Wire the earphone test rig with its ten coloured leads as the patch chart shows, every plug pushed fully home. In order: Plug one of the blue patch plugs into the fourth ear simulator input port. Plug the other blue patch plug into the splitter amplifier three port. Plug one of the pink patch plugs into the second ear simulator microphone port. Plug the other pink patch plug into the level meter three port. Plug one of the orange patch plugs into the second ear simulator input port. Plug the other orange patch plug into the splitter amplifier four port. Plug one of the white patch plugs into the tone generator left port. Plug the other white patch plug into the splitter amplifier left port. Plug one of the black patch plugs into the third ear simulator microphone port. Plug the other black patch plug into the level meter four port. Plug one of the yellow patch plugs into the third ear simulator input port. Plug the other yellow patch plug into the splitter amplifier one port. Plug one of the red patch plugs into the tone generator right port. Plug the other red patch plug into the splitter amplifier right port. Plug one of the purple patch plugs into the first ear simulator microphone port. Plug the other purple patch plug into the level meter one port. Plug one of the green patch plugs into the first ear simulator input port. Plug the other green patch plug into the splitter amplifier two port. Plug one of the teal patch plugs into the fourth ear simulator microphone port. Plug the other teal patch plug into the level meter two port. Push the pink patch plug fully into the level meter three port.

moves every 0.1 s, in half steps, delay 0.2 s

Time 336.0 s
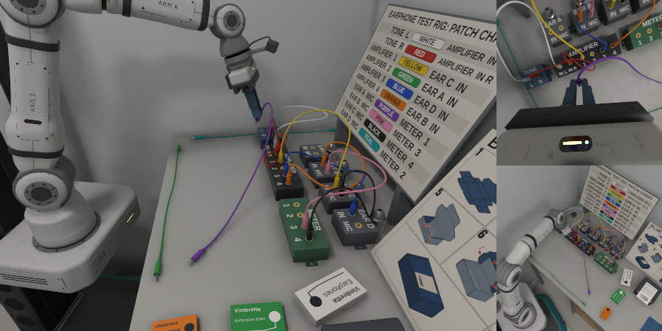C532 R507581436536593496487500401010e399509408

R544492498501472473500
R549498503501474473500
R561504511502476477500
R576508516502478479500
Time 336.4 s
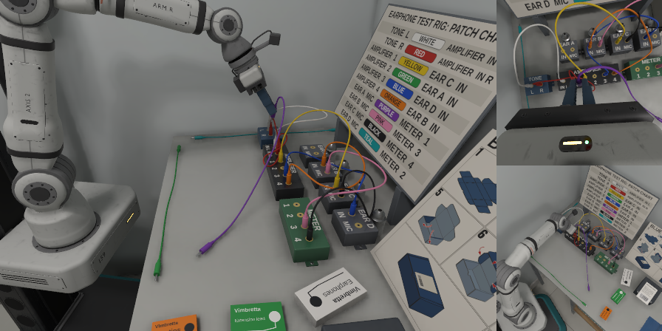C532 R517579435553585505508500400010e398509406

R591510519504486487500
R595516521
R583538519
R561560513
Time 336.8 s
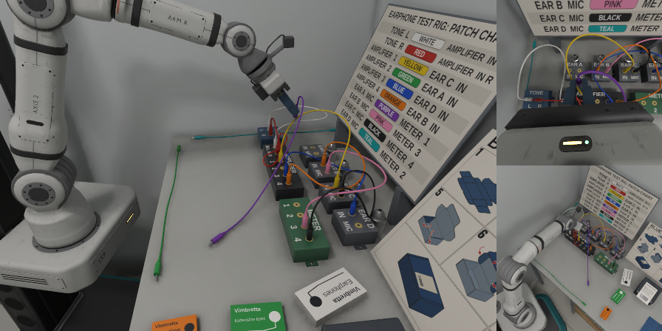C532 R531580438561578513521500402010e407511408

R534574506500500498500
R514580501
R504568501
R502548502
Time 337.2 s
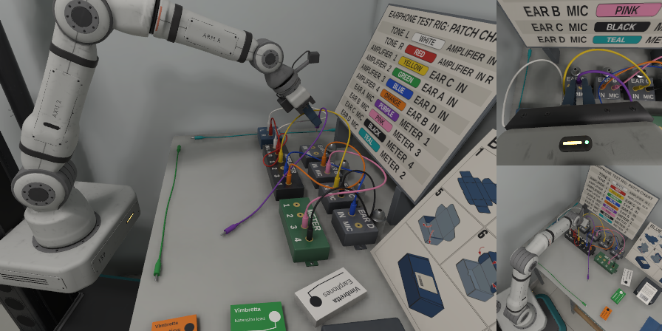C532 R545594442562578513521500402010e424519412

R500524500
R498506500
hold
R500500500
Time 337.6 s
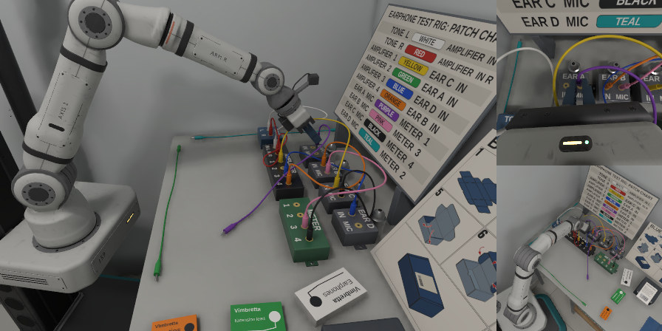C532 R546603442562577513521500402010e426520412

hold
hold
hold
hold
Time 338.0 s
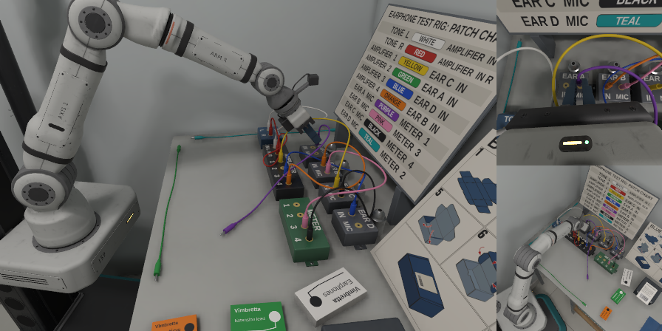C532 R546603442562577513521500402010e426520412

R500508500
R500514500
R500516500
R500514498
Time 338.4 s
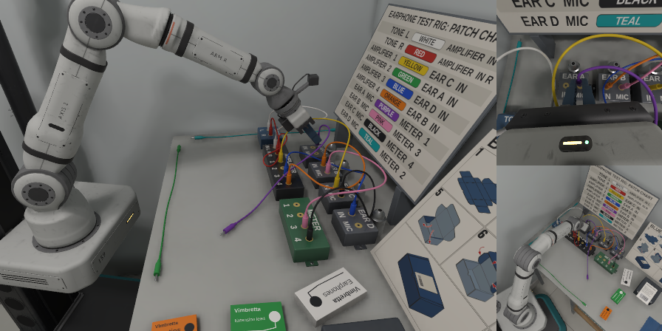C532 R546604442562577513521500402010e427521412

R500514498
R500514500
hold
R498506500
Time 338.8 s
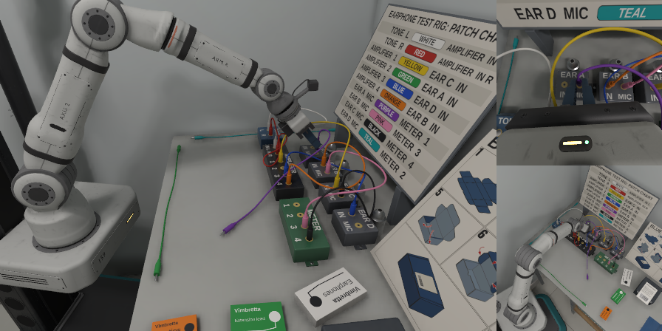C532 R546607441562577513521500402010e428521413

hold
hold
R498512500
R498518500
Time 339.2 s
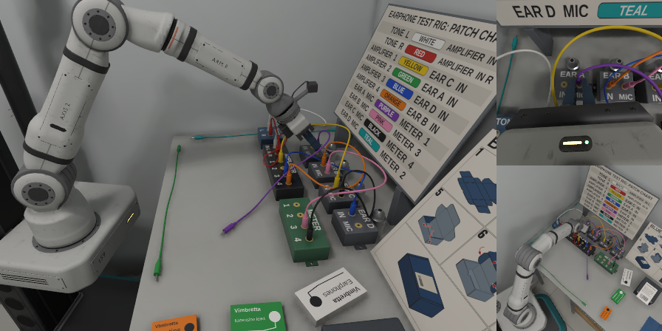C532 R546607441563577513521500402010e428521413

R500522500
R500524500
R500530500
R500534500
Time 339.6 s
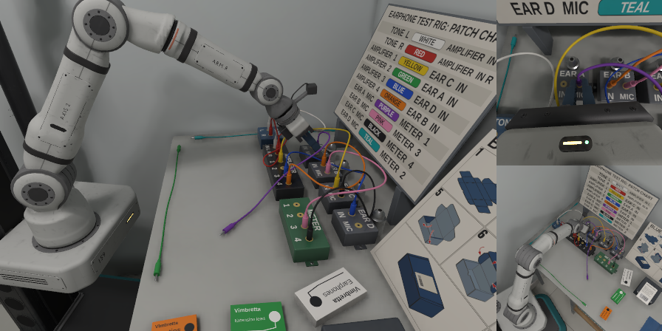C532 R546608441563576513521500402010e428521413

R500526500
hold
hold
R500514500
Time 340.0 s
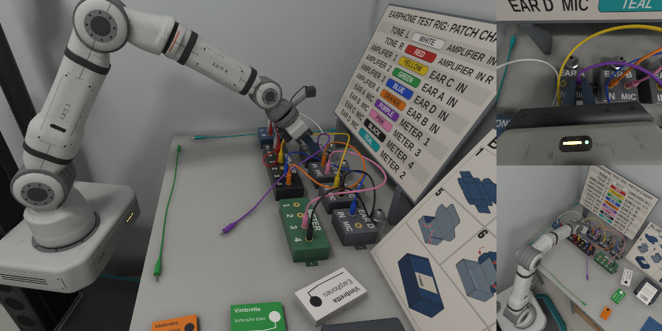C532 R546610441564576514521500402010e429522413

R500506500
R498504500
R498504500499500504510
hold
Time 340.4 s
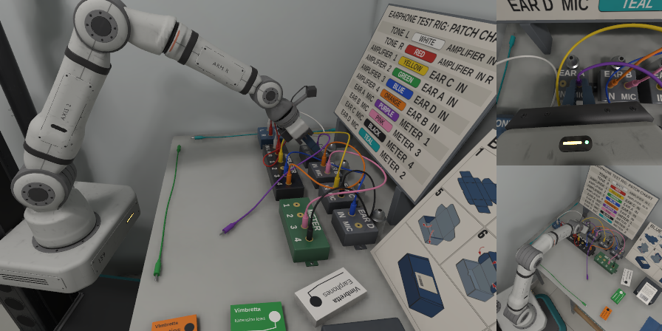C532 R546610441563577513521500402010e428522413

hold
R500500502
hold
hold
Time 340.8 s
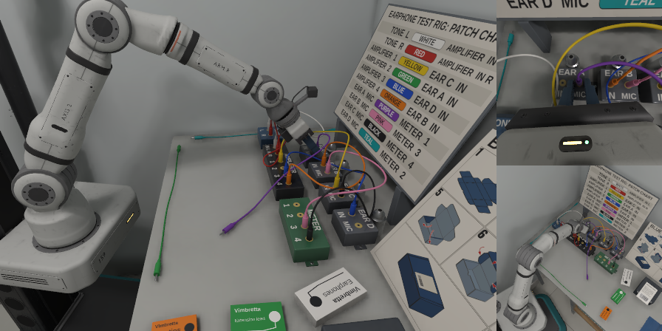C532 R546610441562578513521500402020e429522413

hold
hold
R485480497
R468460492
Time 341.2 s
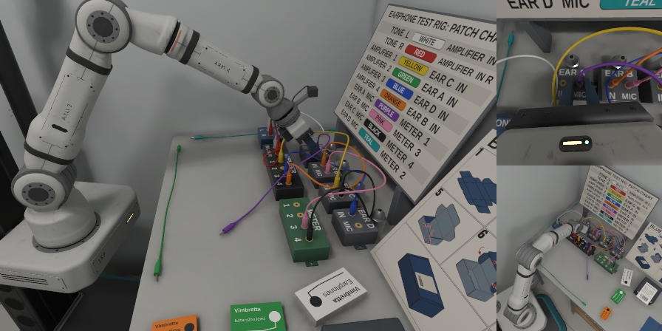C532 R546610442561578513521500402020e429522413

R449446489498494509500
R439446487496488521500
R430442485493484530500
R422440484490482532500
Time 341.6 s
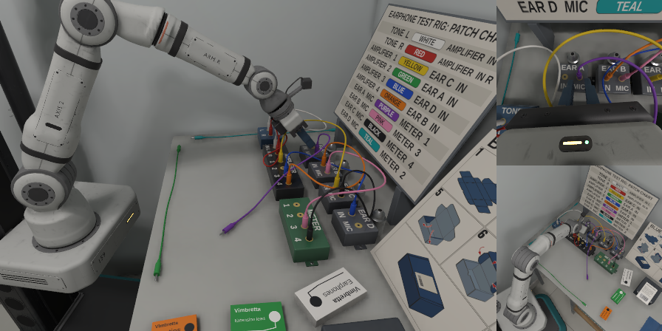C532 R538602440558581514524500403020e420516410

R420442485488482533500
R421442482488482535500
R421448478486480535500
R418454475486480533500
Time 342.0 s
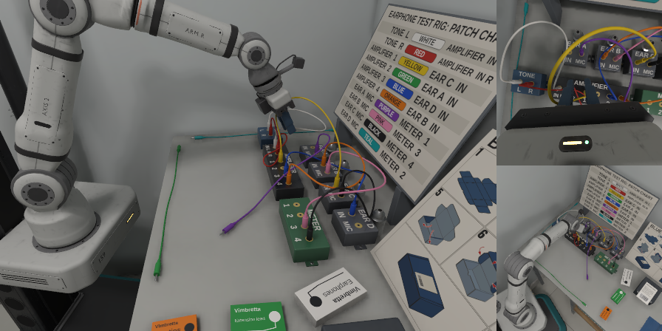C532 R524591437539591514535499406020e413513408

R415460471484482532500
R414466465484482532500
R413476461482482532500
R415480457482482532500
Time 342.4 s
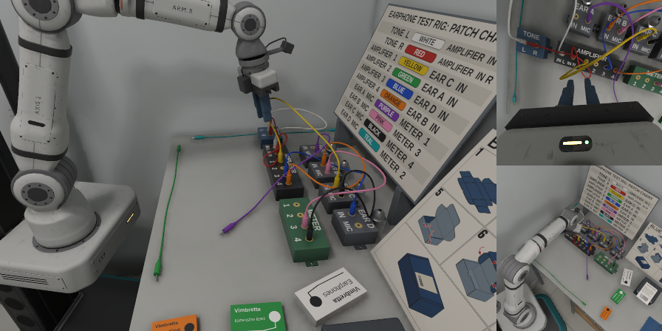C532 R504580430513599506549499413020e405510406

R412482455480482532500
R416486455477482531500
R427492457477480529500
R441500458477480529500
